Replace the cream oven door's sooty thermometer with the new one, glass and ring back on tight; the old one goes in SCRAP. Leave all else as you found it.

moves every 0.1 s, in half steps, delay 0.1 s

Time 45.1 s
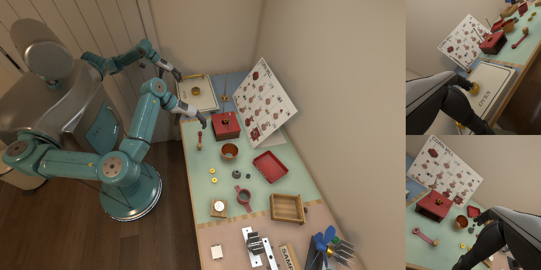C554 R481656376500600500600500491096t515488623i521606624m504606625e435626310 L445683484500600500400500509096t515512623i521394624m504394625e359669503

hold
B503498504
B510493514
B519486527
B529480540
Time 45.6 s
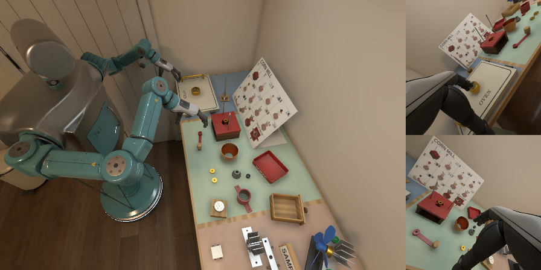C554 R485656378500600500600500495096t515488623i521606624m504606625e442626310 L444683485500600500400500505096t515512623i521394624m504394625e358669500

B538475552
B545471562
B549469568
B552467572
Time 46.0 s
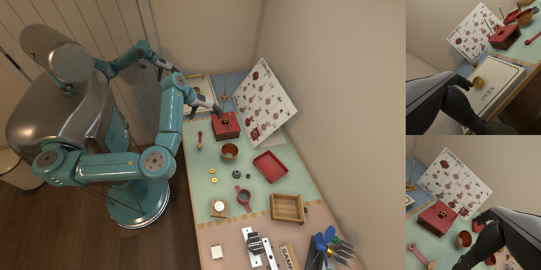C554 R502656390500600500599500513096t515488623i521606624m504606625e472626315 L442683487500600500401500487096t515512623i521394624m504394625e355669487

B553466573
B553467572
B550469568
B544472561
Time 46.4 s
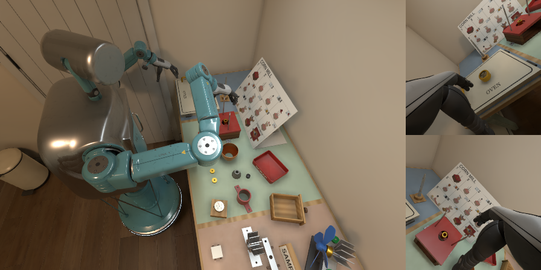C554 R520656408500600500594500534096t515488623i521606624m504606625e507626329 L440683490500600500406500465096t515512623i521394624m504394625e355669471

B537476552
B529481541
B520486529
B510493515
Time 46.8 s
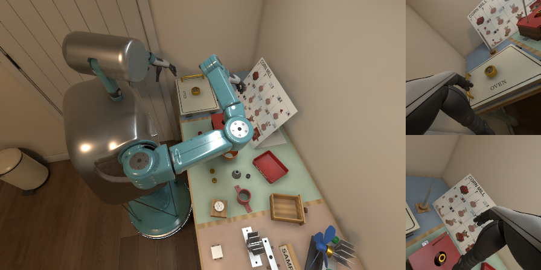C554 R528657421500600500589500546096t515488623i521606624m504606625e525626341 L438684492500600500412500453096t515512623i521394624m504394625e356669462

hold
hold
hold
hold
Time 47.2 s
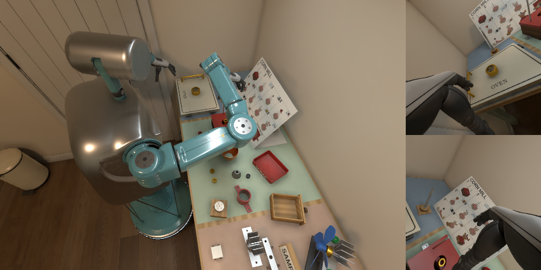C554 R528656422500600500588500547096t515488623i521606624m504606625e526626341 L438684492500600500412500453096t515512623i521394624m504394625e356669461

hold
hold
L519500500500528500500t500498501i500502501m500503500
L542502499500556500500t500492501i500508501m500508500
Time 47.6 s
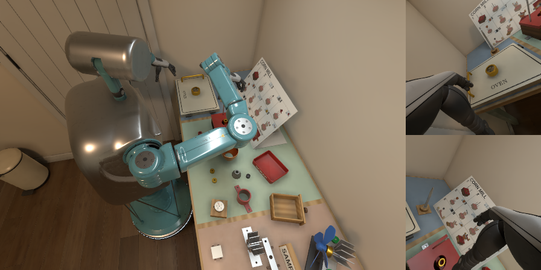C554 R528656422500600500588500547096t515488623i521606624m504606625e526626341 L439684491500600500409500459096t515512623i521395624m504394625e356668462

L558500498500578500500t500489501i500511501m500512500
L566496496500588500500t500488500i500512500m500512500
L563494493499584498500t500495501i500502500m500501500
L556498491499576498500t500483501i500510501m500505500
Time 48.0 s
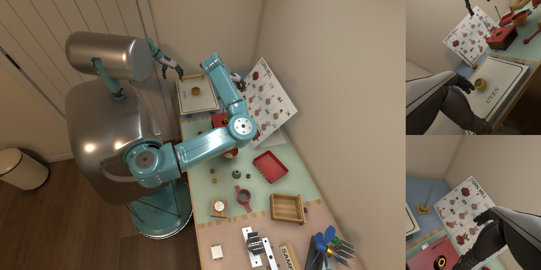C554 R528656422500600500588500547096t515488623i521606624m504606625e526626341 L452683491499600500401499517077t515499624i521408625m504407625e365657477

L549502489499568498500t500498500i500501500m500501500e556442552
L542504487499562498500t500487500i500509500m500506500e562470537
L538506486499558498500t500506499i500497499m500501500e576518520
L537508484500558500500t500504499i500498499m500502500e590550507
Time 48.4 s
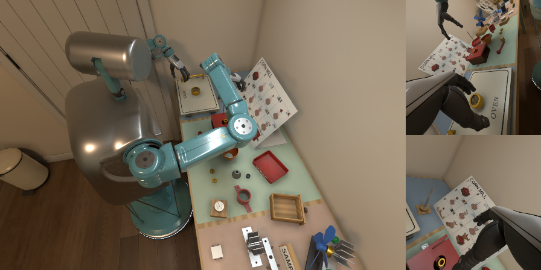C554 R528656422500600500588500547096t515488623i521606624m504606625e526626341 L461684488500600500419500559063t515490625i521413626m504410625e377651485

L543512478502570499500t500507499i500497500e608548504
L550518474502584499500e626534502
L552522473500594500500e628510502
L549526476500598500500e618478503
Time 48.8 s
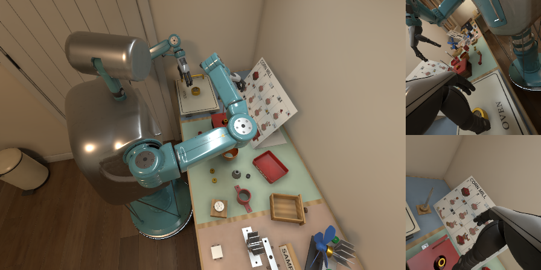C554 R528657422500600500588500547096t515488623i521606624m504606625e526626341 L471688484499600500465500594071t515496624i521410626m504410625e402658486

L541526485501598497500e606456502
L534530494501596497500e600448498
L530530507500592500500e597448488
L528528523500588500500e595448481
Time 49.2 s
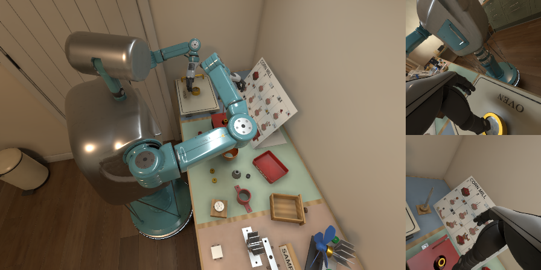C554 R528656422500600500588500547096t515488623i521606624m504606625e526626341 L478694482500600499533501594071t515497624i521410626m504410625e424648485

L529522526502570499500e584458474
L530516522502548499500e570470470
L523510514502526499500e545484477
Le518494490
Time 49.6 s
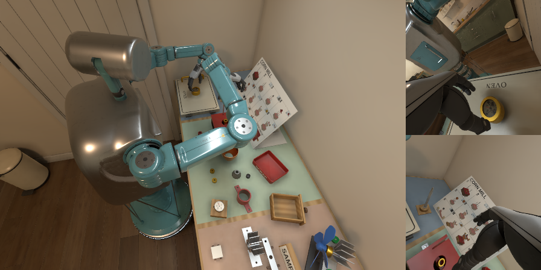C554 R528656422500600500588500547096t515488623i521606624m504606625e526626341 L484697487500600500565501576071t515497624i521410626m504410625e439641480

hold
hold
hold
hold
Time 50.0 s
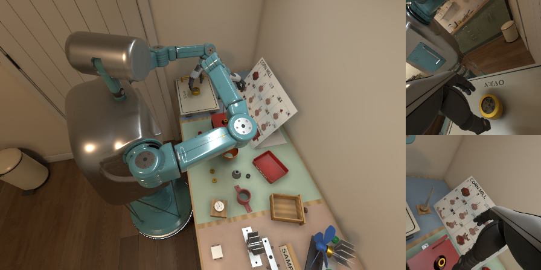C554 R528656422500600500588500547096t515488623i521606624m504606625e526626341 L484697487500600500566500575071t515497624i521410626m504410625e439641480

L490512507t500498500i500499500
L480522515t500493501i500502500m500502500e484500509
L483534512t500498500i500501500m500501500e489502506
L493538504t500497500m500501500
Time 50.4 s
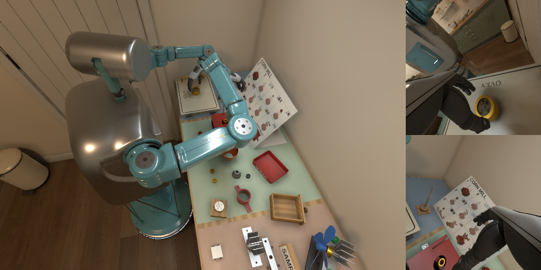C554 R528656422500600500588500547096t515488623i521606624m504606625e526626341 L481702489500600500566500575066t515492625i521411626m504411625e437642481

L500542500t500502500
L500538500
L500524500
Lt500501500
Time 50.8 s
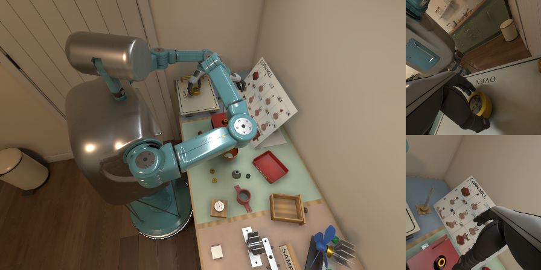C554 R528656422500600500588500547096t515488623i521606624m504606625e526626341 L481709489500600500566500575068t515494625i521411626m504411625e439645479

hold
hold
Lt500496500i500503500m500505500
L500500500500498500500
Lt500496500i500504500m500505500
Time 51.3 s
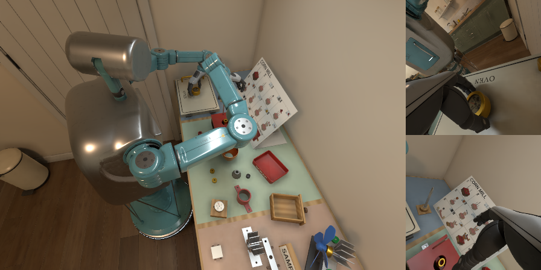C554 R528656422500600500588500547096t515488623i521606624m504606625e526626341 L481709489500600500565500576063t515492625i521413626m504415625e439645479

L500500500500498500500t500496500i500504500m500505500
L500500500500498500500t500496500i500504500m500505500
L500500500500496500500t500501500i500504500m500505500
Li500504500m500505500
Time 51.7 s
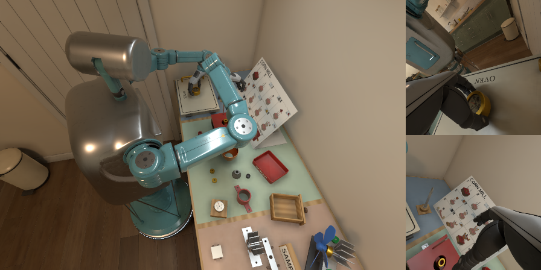C554 R528656422500600500588500547096t515488623i521606624m504606625e526626341 L481709489500600500564500577056t515490625i521418626m504420625e438645479

L498500501500496500500i500504500m500501500
L500500500500488500500i500505500
L500500500500476500500i500505500
L500500500500466500500t500495499i500504499m500503499
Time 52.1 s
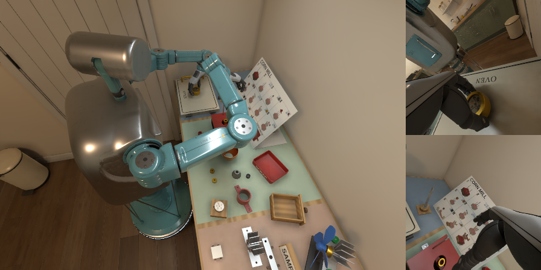C554 R528656422500600500588500547096t515488623i521606624m504606625e526626341 L481709489500600500557500582055t515491625i521422626m504421626e437646480

L500500500500460500500t501481498i500512498m500507498
L502500499499456498500t502468494i499519495m500512497
L502498499499456498500t504465493i499522495m500513497
L504498499499456498500t507464491i498523494m500516496
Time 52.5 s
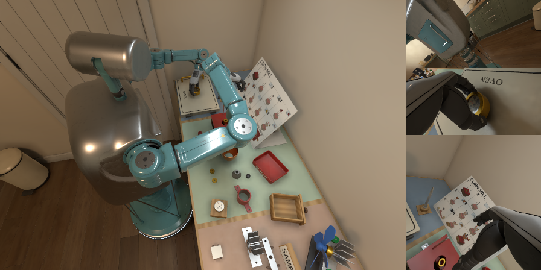C554 R528656422500600500588500547096t515488623i521606624m504606625e526626341 L481709489500600500531500595050t511488624i522425625m505421625e430647483

L506498498500458500500
L504498499500472500500t509464491m500517496
Li498523494e491494505
L504498501499496498500
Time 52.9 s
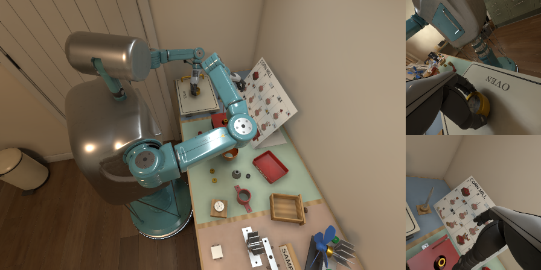C554 R528656422500600500588500547096t515488623i521606624m504606625e526626341 L481709488499600500512500599049t514487624i522424625m504422625e426647485

hold
hold
L503500501500454500500t504470494i498520496m500514497
L502500499500410500500t504474495i498518496m500512497
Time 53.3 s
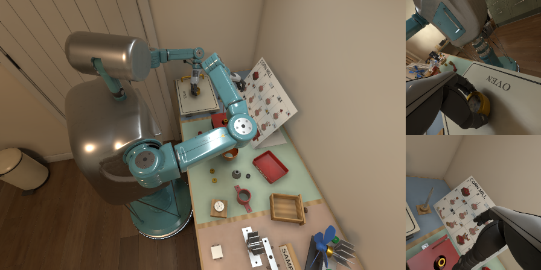C554 R528656422500600500588500547096t515488623i521606624m504606625e526626341 L481709488500600500500500600049t517487624i522424625m504422625e423647486

L501500502500390500500t502477496i498516497m500511498e389492529
L501500502499388498500t501479497i499515497m500510498
L501500502499388498500t500481498i499514498
L499500504500392500500i499513498m500509498
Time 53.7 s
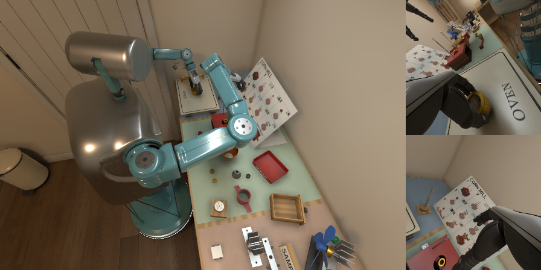C554 R528656421500600500588500547096t515488623i521606624m504606625e526626341 L482709488500600500429499571050t518488625i521423625m504422626e401645490

L499500504500404500500t499482498
L497500505500418500500t499483498m501509498
L497500503499426498500t499484498
L497502503500428500500t499484498
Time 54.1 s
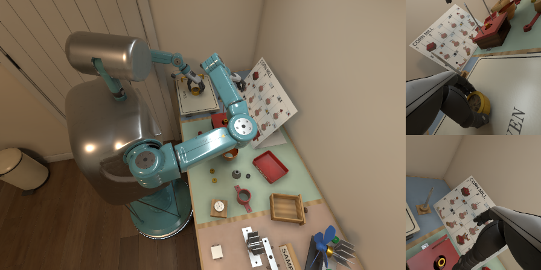C554 R528656422500600500588500547096t515488623i521606624m504606625e526626341 L482709488499600500401500517050t517487625i521423626m504422626e390641491

L497502503500428500500
L497502503500428500500t499485498
L497502503503418501500i499513498
L497500503503406501500t499485498
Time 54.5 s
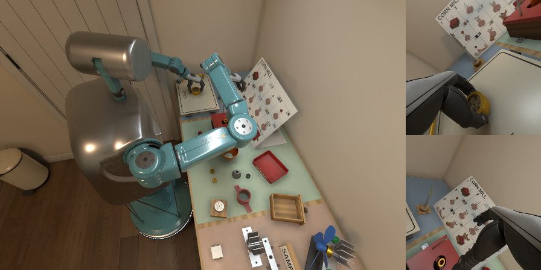C554 R528656422500600500588500547096t515488623i521606624m504606625e526626341 L483709488500600499407499464050t516487625i521423626m504421626e390642490

L497500503502398499500
L495500504500392500500e565538492
L495500504501388502500
L495500504501388502500
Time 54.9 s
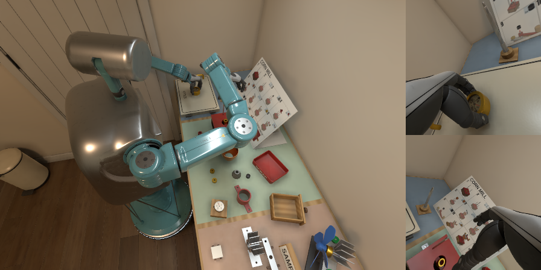C554 R528656422500600500588500547096t515488623i521606624m504606625e526626341 L483709489501600499456499410050t516487625i521423626m504422626e402650489

L494500502503388501500
L494500500501388502500e592536467
L495500497501416504500
L495500497501458504500t497484498
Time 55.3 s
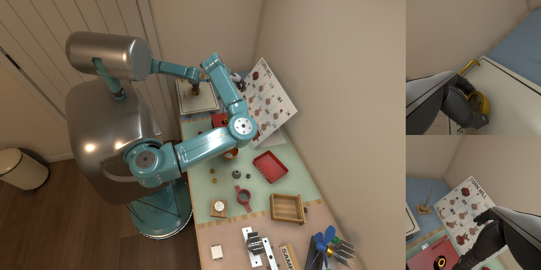C554 R528656422500600500588500547096t515488623i521606624m504606625e526626341 L483709489501600500527500404050t517488625i521423626m504422626e419657483

hold
hold
L500500500500500500500
hold
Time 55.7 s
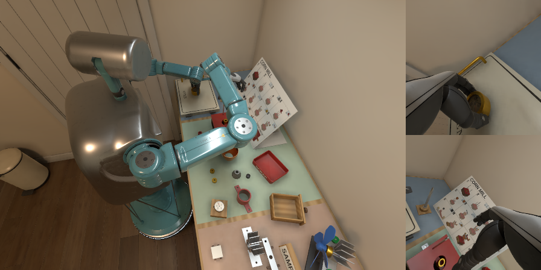C554 R528656422500600500588500547096t515488623i521606624m504606625e526626341 L483709490501600500533500405050t516488625i521424626m504422626e420658483

hold
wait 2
L500500500500500500500
hold
hold
